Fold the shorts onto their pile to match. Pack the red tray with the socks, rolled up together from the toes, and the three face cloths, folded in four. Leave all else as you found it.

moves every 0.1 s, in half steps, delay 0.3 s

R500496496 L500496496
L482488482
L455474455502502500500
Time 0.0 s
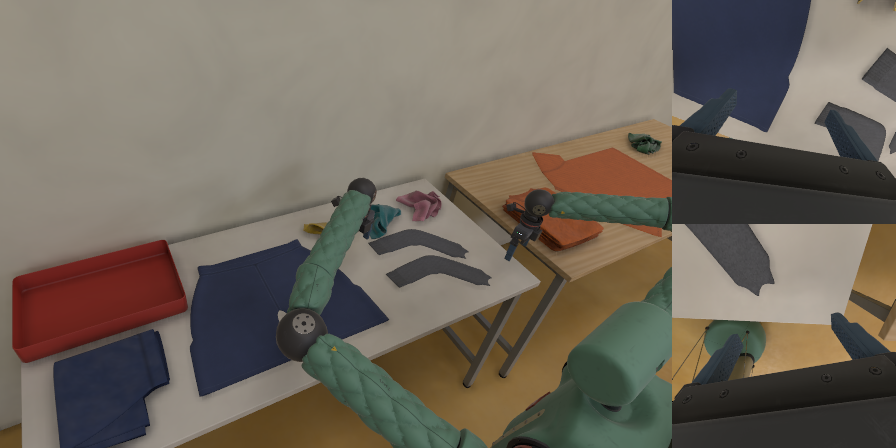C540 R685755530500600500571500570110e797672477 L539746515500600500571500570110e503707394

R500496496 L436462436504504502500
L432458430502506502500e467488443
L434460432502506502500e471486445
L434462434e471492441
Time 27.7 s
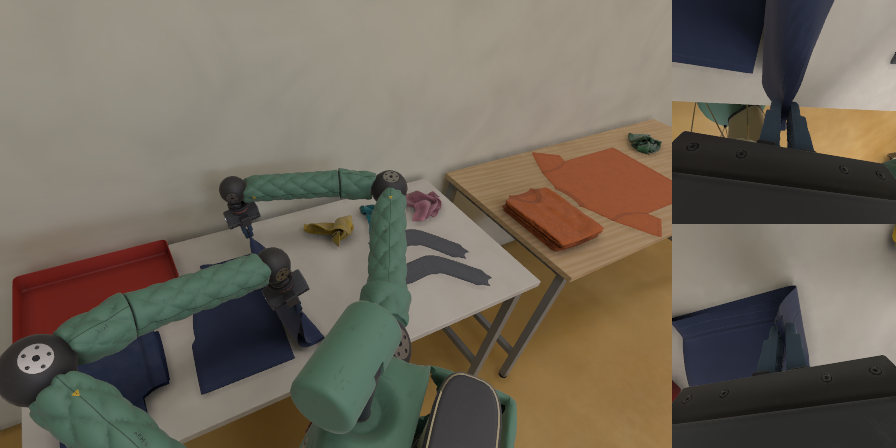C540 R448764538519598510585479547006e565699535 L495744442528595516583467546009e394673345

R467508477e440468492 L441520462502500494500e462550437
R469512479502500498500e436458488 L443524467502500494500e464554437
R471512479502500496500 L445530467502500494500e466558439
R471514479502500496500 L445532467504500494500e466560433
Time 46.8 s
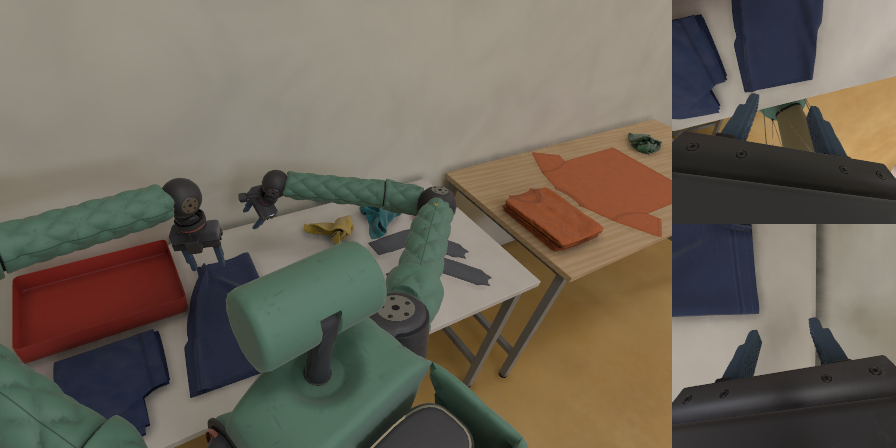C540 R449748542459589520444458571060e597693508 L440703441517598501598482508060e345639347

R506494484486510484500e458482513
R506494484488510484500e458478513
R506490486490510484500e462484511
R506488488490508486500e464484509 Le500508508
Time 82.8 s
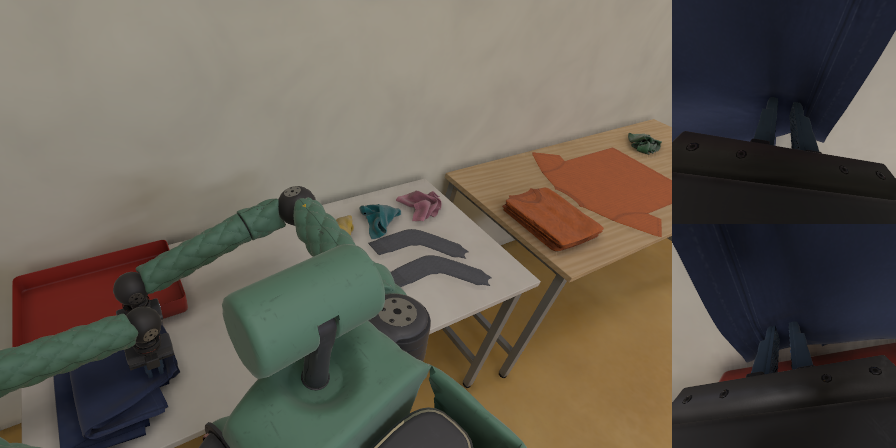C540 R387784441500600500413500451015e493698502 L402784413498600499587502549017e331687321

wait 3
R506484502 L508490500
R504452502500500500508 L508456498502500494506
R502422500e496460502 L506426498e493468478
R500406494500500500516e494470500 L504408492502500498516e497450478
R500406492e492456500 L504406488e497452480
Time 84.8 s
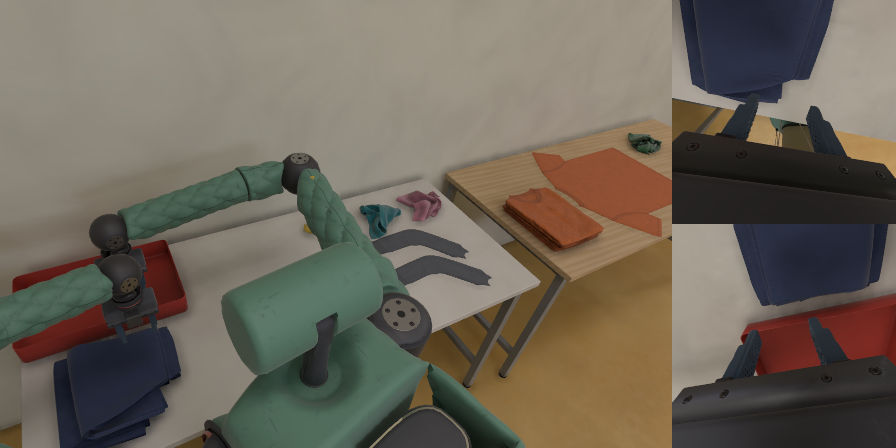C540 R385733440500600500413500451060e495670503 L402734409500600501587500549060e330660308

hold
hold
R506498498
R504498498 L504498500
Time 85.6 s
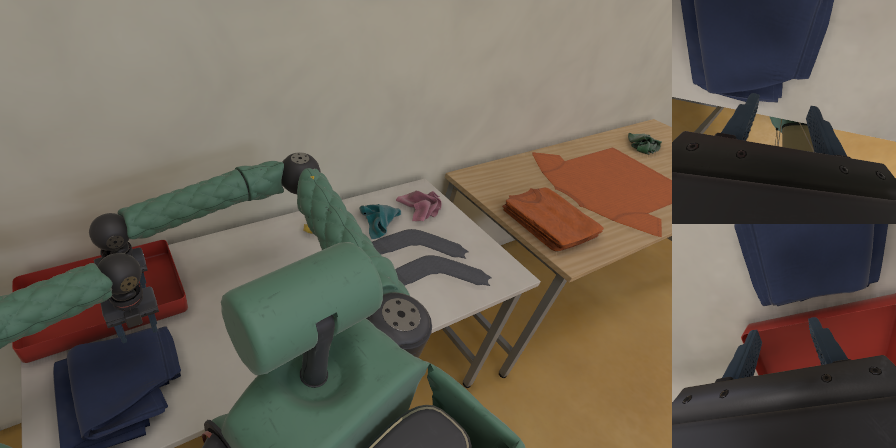C540 R385734440500600500413500451060e495670504 L402734409500600501587500549060e330660308

R459556467500500500488 L463556461500500500488
R445574457 L451574449
R445570459500500500495e433544462 L451570451500500500493e496542440
R449568461 L453568451e499536442
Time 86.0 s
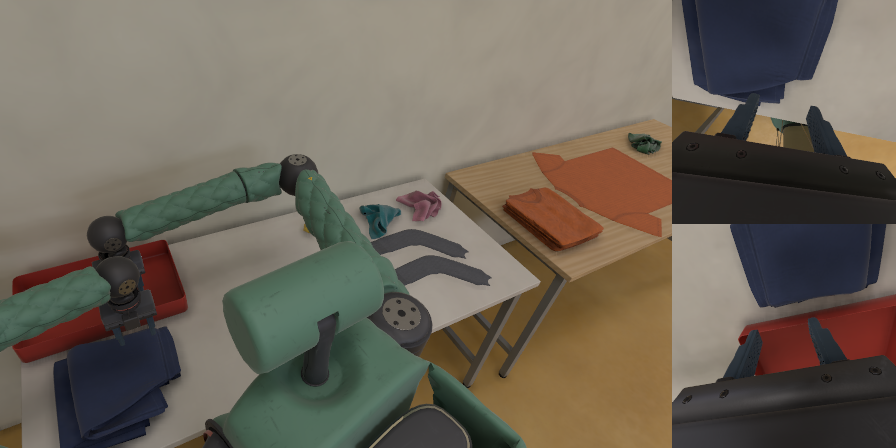C540 R383737438500600500413500451049e493671503 L400737407500600500587500549059e330661306

R453566463500500502493 L457566455500500502494
R453566463 L457568453
R449568461500500502495 L453568453500500500494
R449568461 L453566453
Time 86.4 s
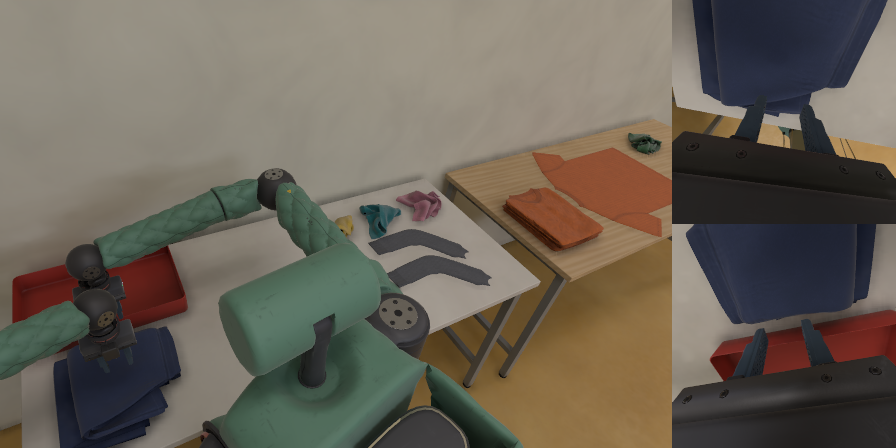C540 R371753430501600500413501451036e480679496 L389753396500600500587499549037e329670291

R453568463e443546451 L455566455e509528452
R469560475 L471560471
R488548490 L488548490500500502500
R498544500 L500544500
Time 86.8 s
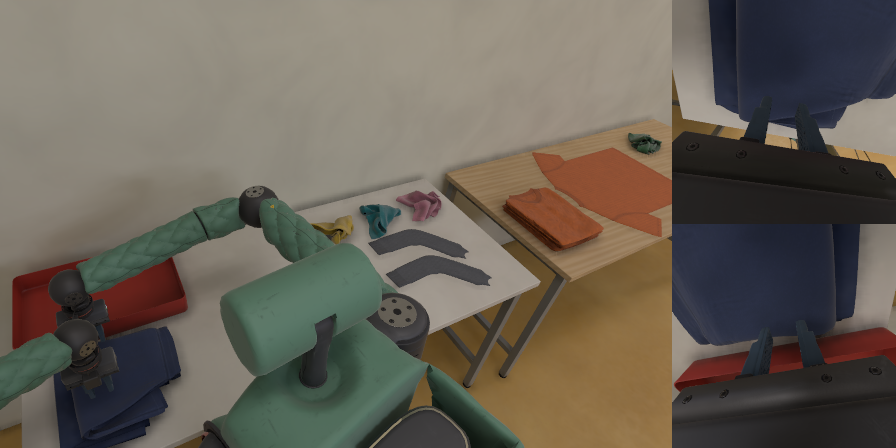C540 R360768422501600499413500451031e468689487 L379768387501600500587499549030e330678277

R500540500 L502542498
R500528498 L500528498
R500516496502500500497 L500516498
R502508498502500500509 L500508500
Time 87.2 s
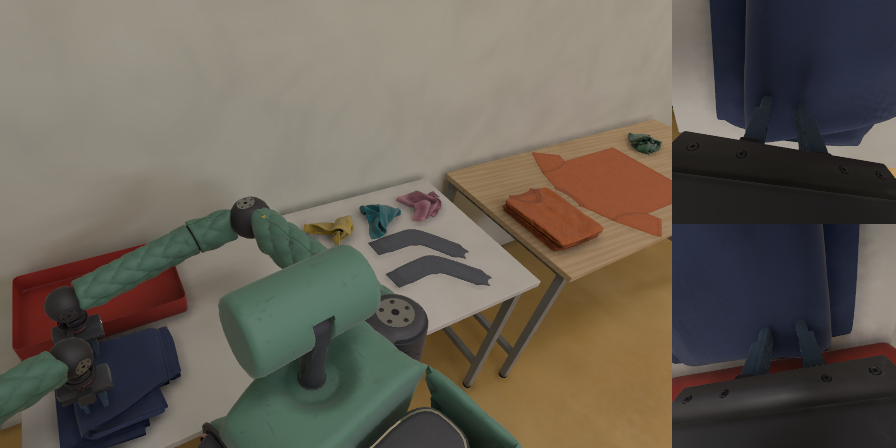C540 R356779420500600499413500451031e463696483 L376779384500600500587500549030e330682274

R504508500 L502508500
hold
hold
hold
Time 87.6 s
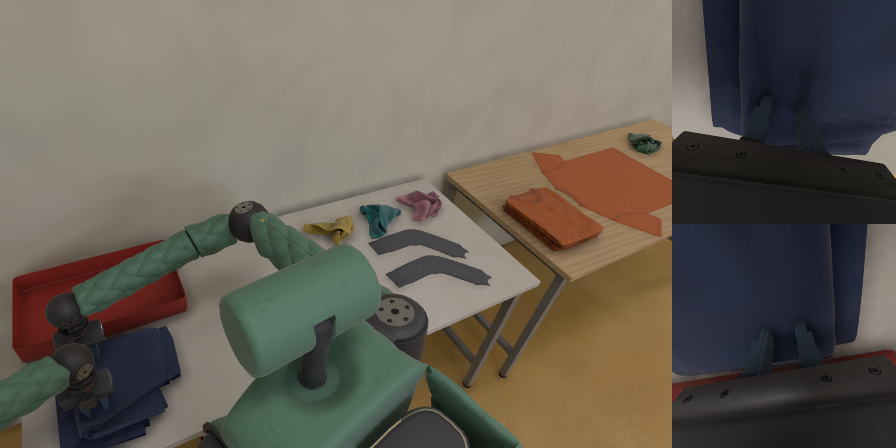C540 R356783419500600500413500451029e462698482 L375783384500600500587500549030e330684274

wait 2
R498500498 L498502496
R492502496 L492502494
R490502494 L488502492
R488500492 L488502492
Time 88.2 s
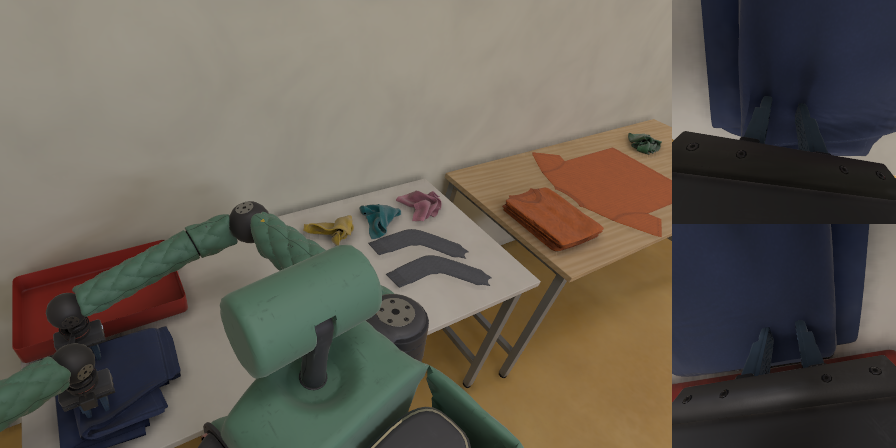C540 R356783419500600500413500451029e462699482 L375783384500600500587500549030e330685275

R486500492 L488502492
R488502492 L488502492e500496496
R490502492 L488502490
R490500494 L488502490
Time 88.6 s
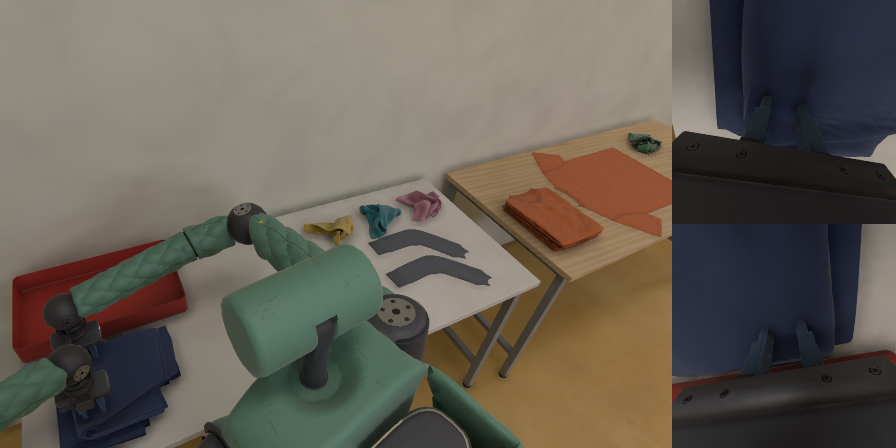C540 R354783419500600500413500451029e461699480 L373783383500600500587500549030e331685272

R488502494 L488502490
R486502492 L488502492
R486502492e479506477 L486504492
R490502492 L488504492
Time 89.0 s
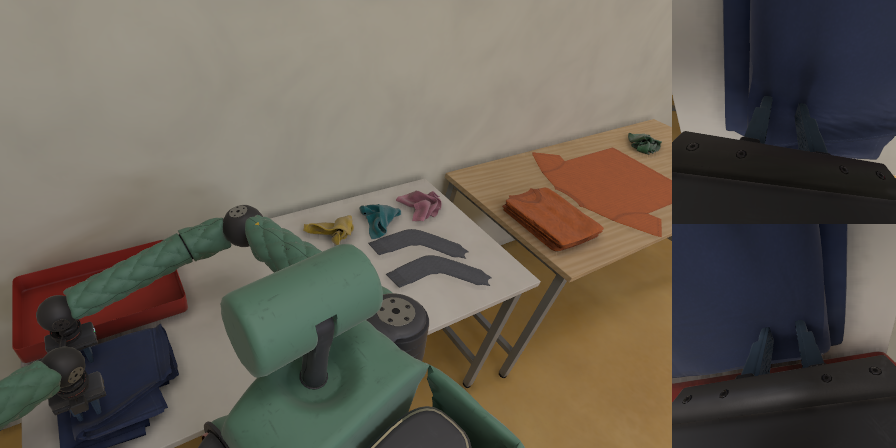C540 R351783417501600500413501451029e458700478 L370783381500600501587500549030e331684270

R494502496 L492502494
hold
hold
hold
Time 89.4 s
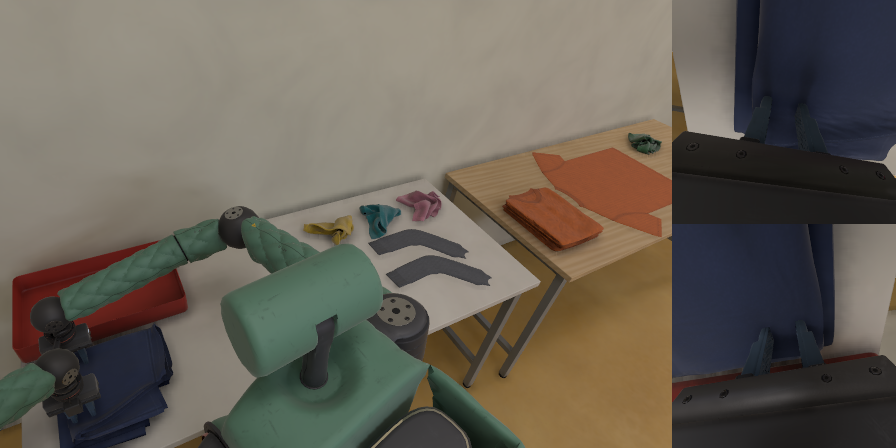C540 R348783416501600500413501451029e456699475 L368783380500600501587500549030e331683268

R504466500 L502466500
R508430502500500500506 L508432502500500500505
R524412513e517458522 L524414511
R543416523500500502511e531460535 L540420517500500500509
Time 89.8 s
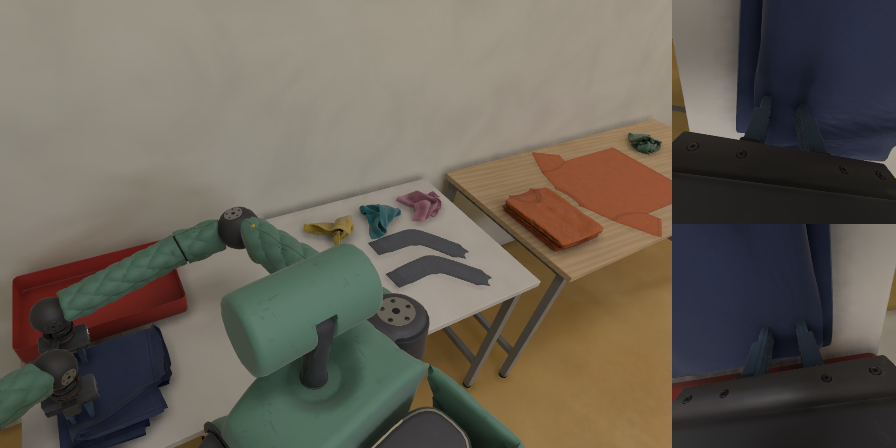C540 R348783416501600500413501451029e456699475 L367783380500600500587500549030e332683267

R551422529e535464535 L545422523e495470534
R551426529498500500505e535468533 L545424523498500500504
R549424529 L543424523
R549424527500500498505 L543426523500500500505
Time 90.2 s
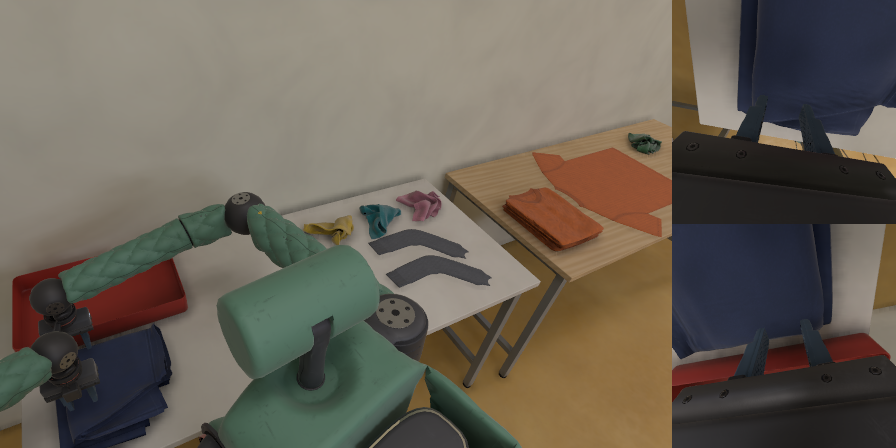C540 R353767419500600500413500451041e461691481 L372767382500600501587499549041e332679267

R549426525 L543426523
R547424527500500500505 L543426521500500500505
R549424529e539464527 L545424521e499464544
R551422529500500500504e537460523 L545424523500500500505
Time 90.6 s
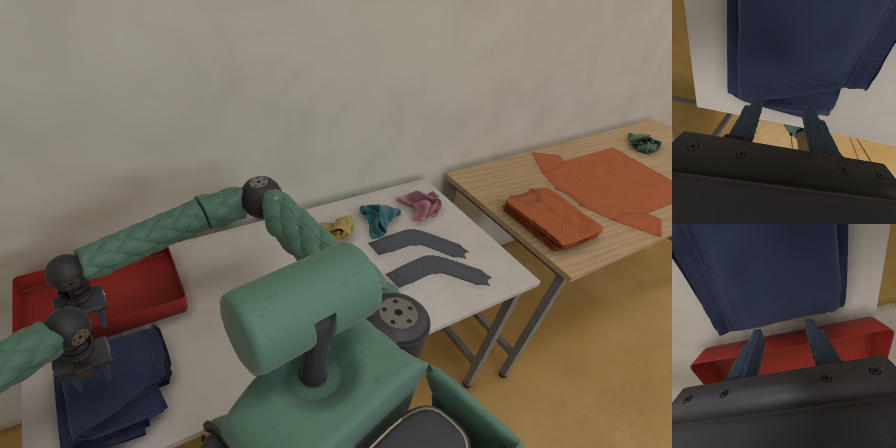C540 R363751425500600500413500451051e470682489 L381752387500600501587500549050e331672274

R551424527e537464521 L543426525
R547430525 L539430521
R530458515 L526456513
R512482504 L512482504
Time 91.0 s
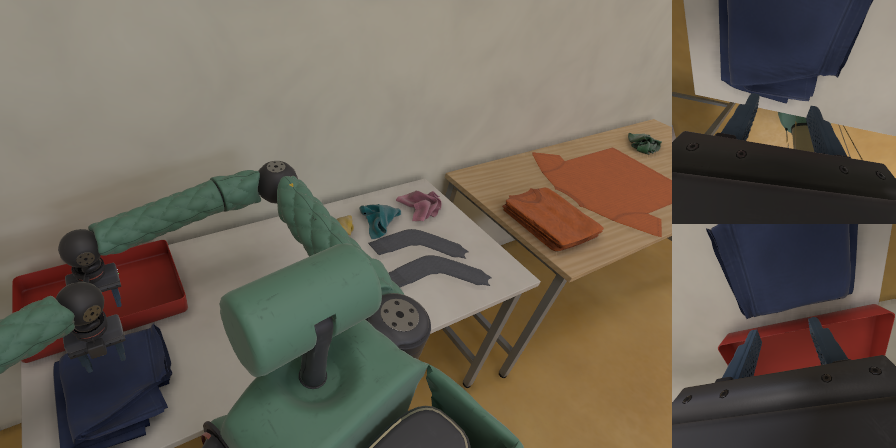C540 R373736431500600500413500451060e480673496 L390736392500600501587500549060e330664281

R500498500500500498500
R500498500
hold
hold
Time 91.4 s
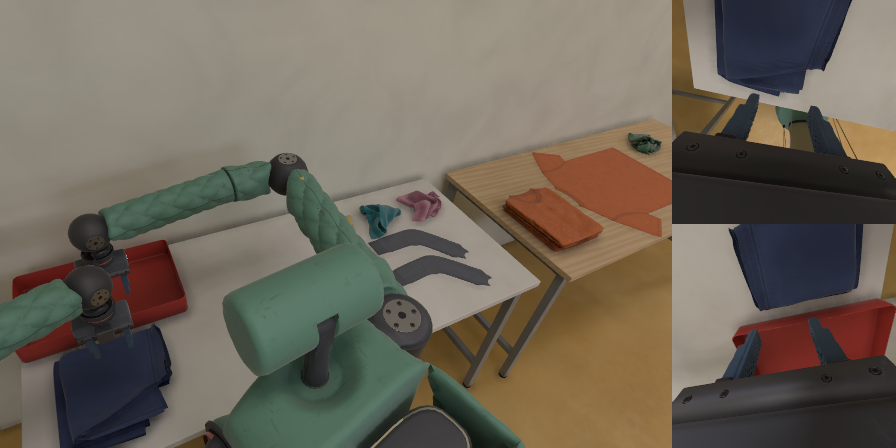C540 R378729433500600500413500451060e486668499 L394729394500600501587500549060e331659286

R506496502 L506496502
R506496502 L506496502
hold
L502498500
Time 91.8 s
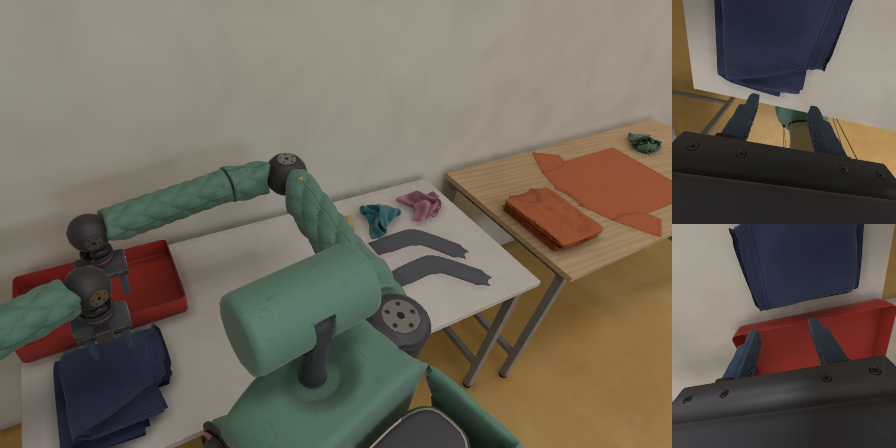C540 R378729434500600500413500451060e486668499 L394729394500600501587500549060e331659286

hold
hold
B500499500
B498495499
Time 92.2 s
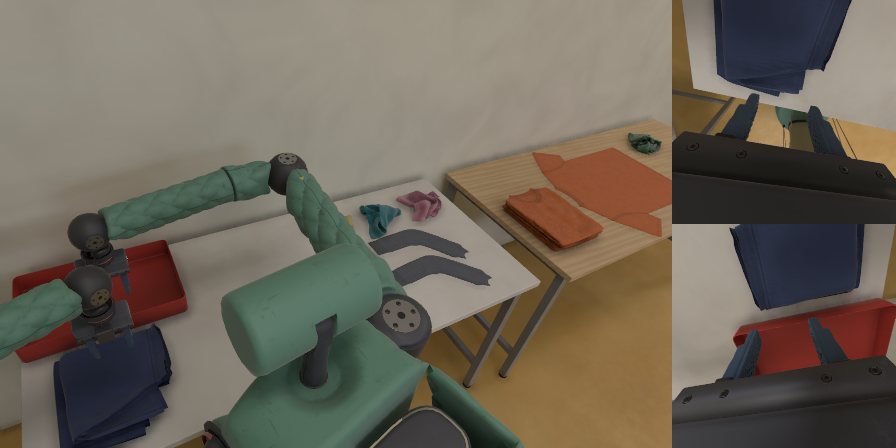C540 R378729434500600500413500451060e486668499 L394729394500600501587500549060e331659287

B496489497
B494482496
B492476495
B490470493
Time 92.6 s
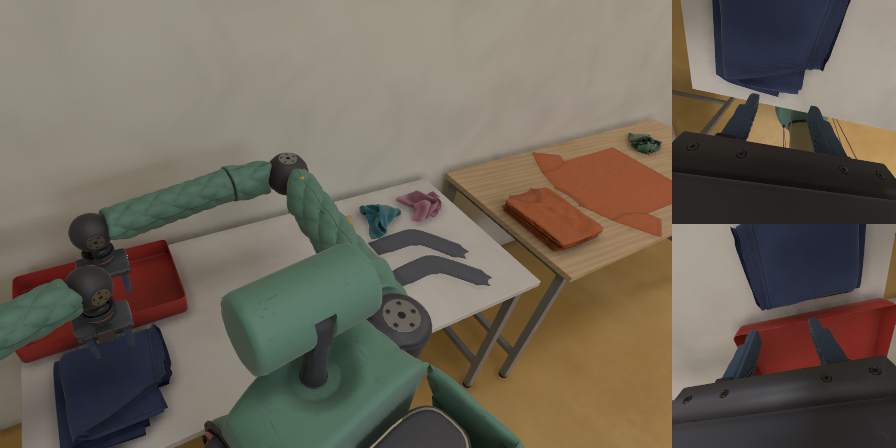C540 R379729434501600500413501451060e487668499 L395729395500600501587499549060e331659287

B487464491
B485459491
B484453490
B482448488
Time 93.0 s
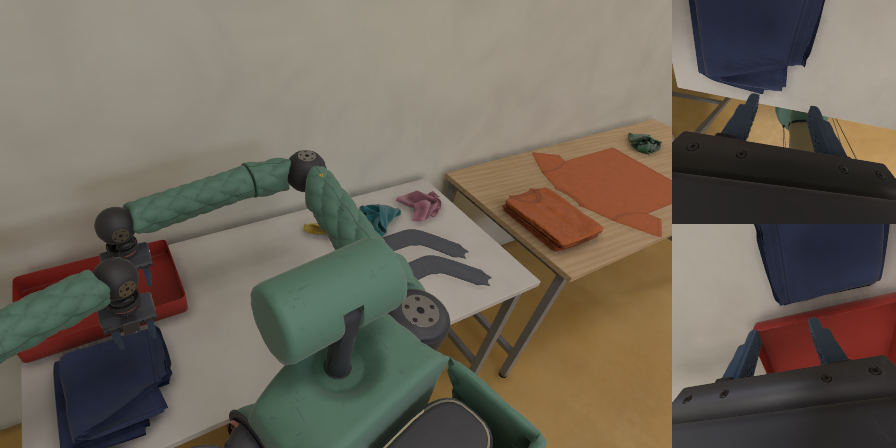C540 R392729442500600500412500453060e500668505 L407729402500600501588500547060e340659295

B481445487
B479441486
B478437485
L504496500 B477435485
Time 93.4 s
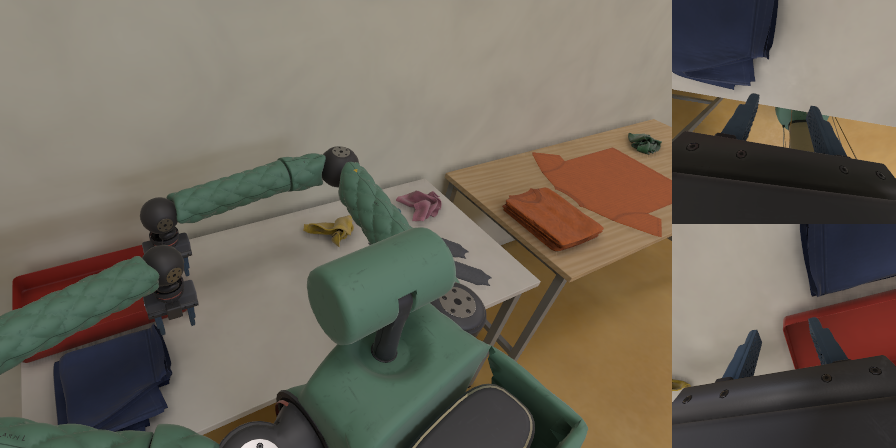C540 R415729454500600500410500456060e523668513 L429729414500600501590500544060e357659308

B476433485
B475429484
B474428483
B474429483
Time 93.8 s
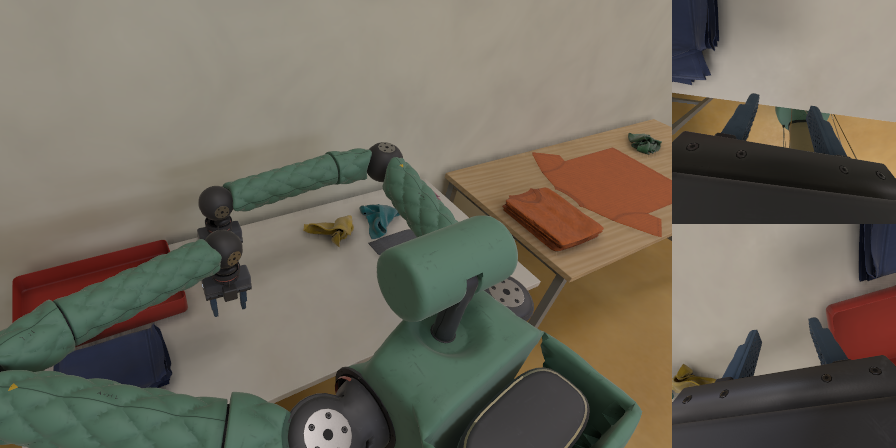C540 R446729470500600500409500460060e556668524 L458729430500600501591500541060e381659326

B474428483
B475428484
B475428483
B475430484
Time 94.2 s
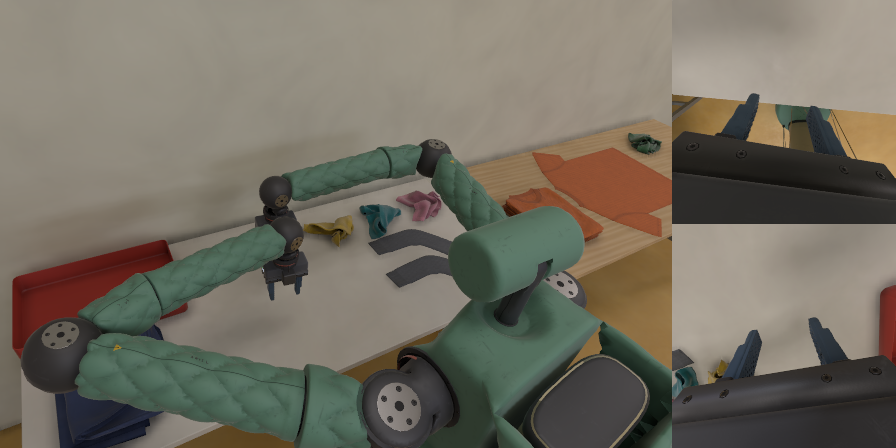C540 R482729486500600500407500464060e594668534 L492729445500600501593500536060e411659345

B476434485
B477434485
B479439486
B479441486
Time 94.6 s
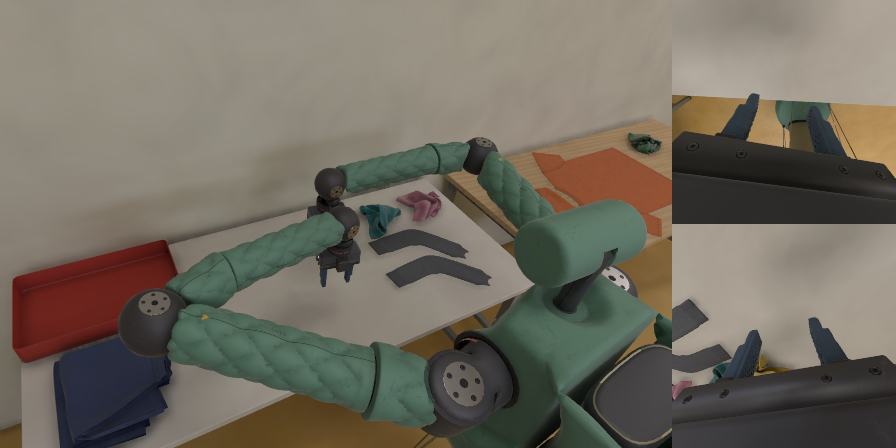C540 R518729501500600500405500468060e632668543 L526729459500600501595500532060e440659363

B481446487
B483451488
B484456490
B486461491
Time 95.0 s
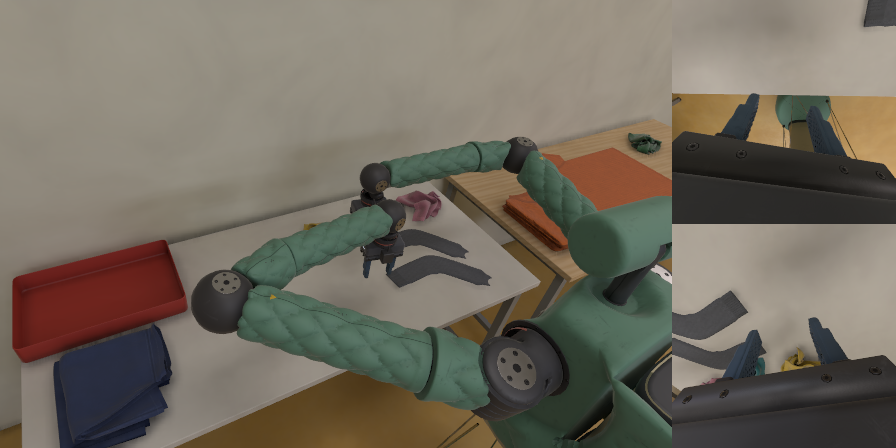C540 R550729511500600500404500472060e666668549 L556729469500600501596500528060e467659377

B488466492
B491473494
B493478495
B495484497
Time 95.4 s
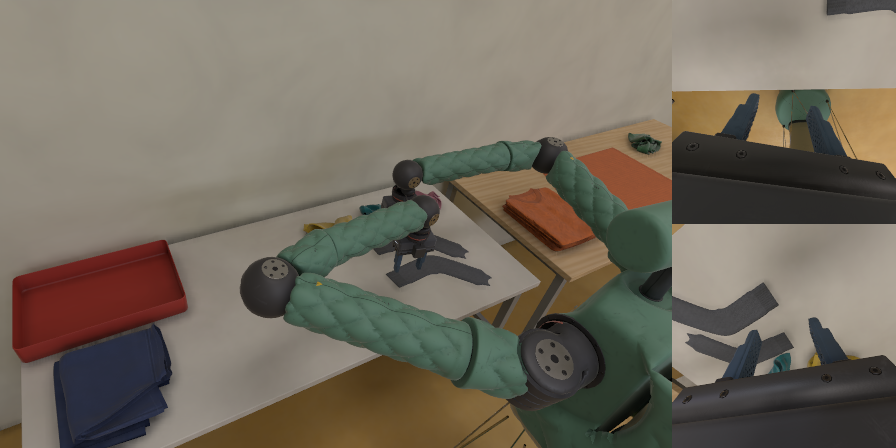C540 R573729518500600500403500475060e691668553 L578729476500600501597500525060e487659387

B497491498
hold
hold
hold
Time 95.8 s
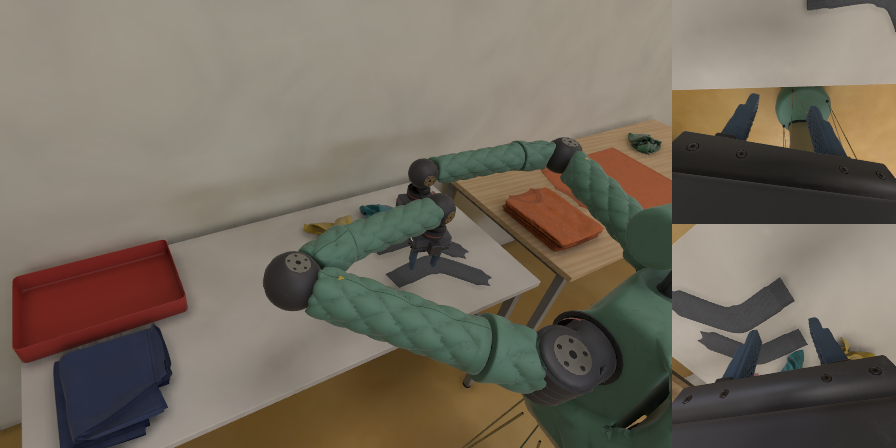C540 R583729521500600500403500476060e704668555 L588729479500600500597500524060e497659392

hold
hold
R537508525500508500497 L489508528500494500497
R565520550500516500500 L473520553500488500500
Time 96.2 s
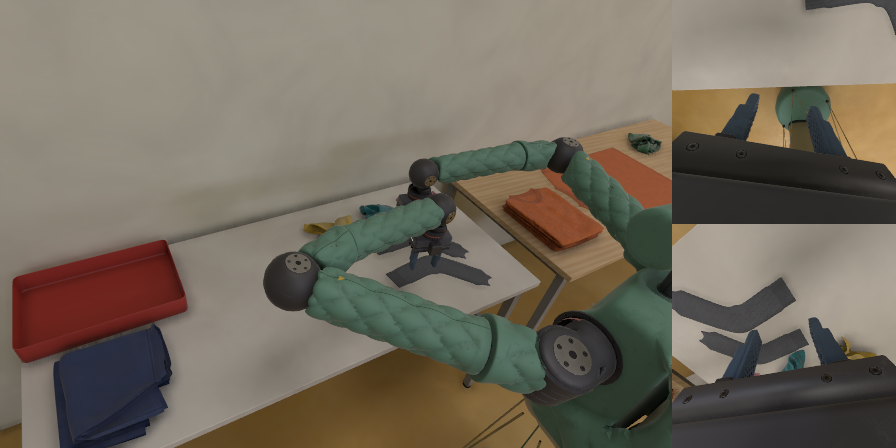C540 R584729521501600500403501477060e705668555 L588729479500600501597499524060e498659392

R580528566500518502500e580522516 L464528567500484500500
R580528564500518500494 L462526569500484502494e505514534
R576524560500518500500 L462524565500486502500e507514538
R577524558500520500497 L460522563500486502497e507512538
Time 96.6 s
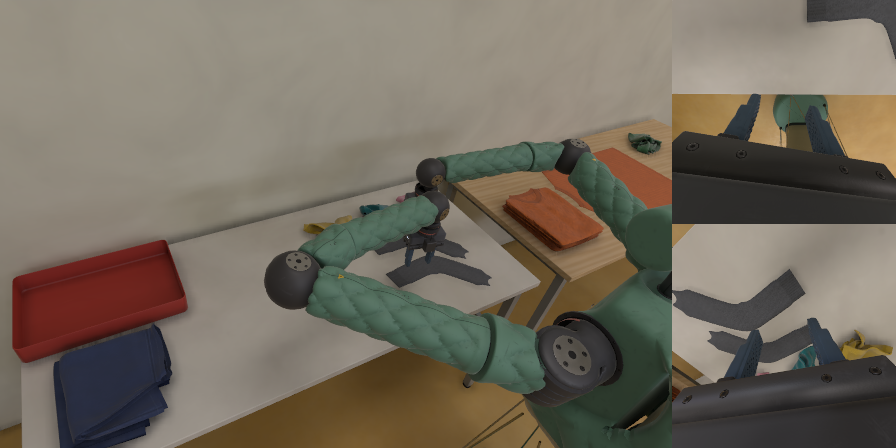C540 R592732528500600500401500484057e713670557 L584732486501600500596499529057e499661395

R578526560500520500500 L462526563500484500500e507518538
R578526562500518500497 L464526565502484500497e511518544
R578526562500518500500 L464526567502484502500e511518546
R575528558500518500500 L468526567500486502500e513516550
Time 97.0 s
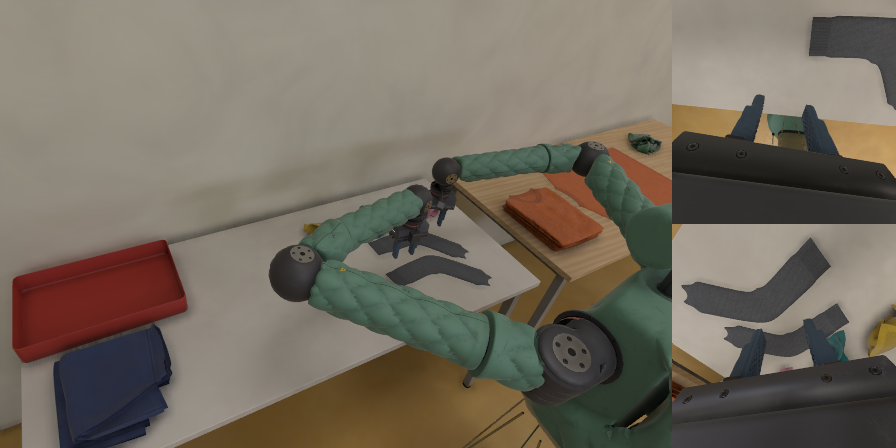C540 R608738541500600500400500497048e731672559 L576738500500600499592500539048e500663401

R563540544500518500500 L482538574
R549552529500518500500 L498550578
R539556521500516500500 L508556582502500500500
R539556521502516500500 L508558584e534536587
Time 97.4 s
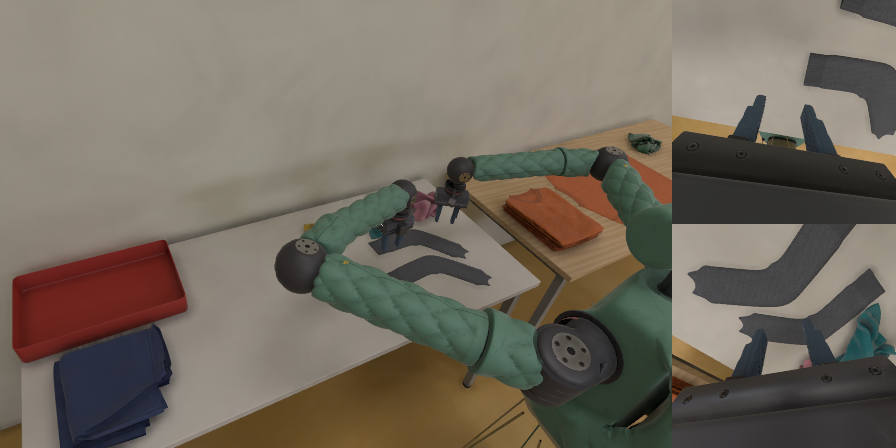C540 R623744553500600500401500510045e748675559 L568744515500600499587500549045e502665408

R540556519502516500500 L510556582e538536587
R542556519500518500500 L510556580e542538587
R540556519500516500500 L510556578e544540583
R539556521500516500500 L508556580
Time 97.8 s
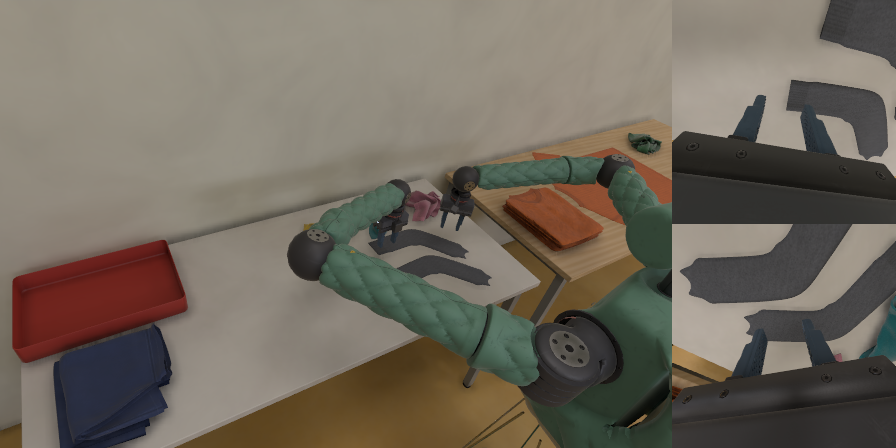C540 R632757558500600500402500522045e756682558 L569757532500600499587500549045e507671423

R539554521500516500500e520532495 L508554582
R538554519500516500500e518526494 L508554580
R538556519502518500500e516528494 L508556582
R536554517502516500500e514532494 L508554576
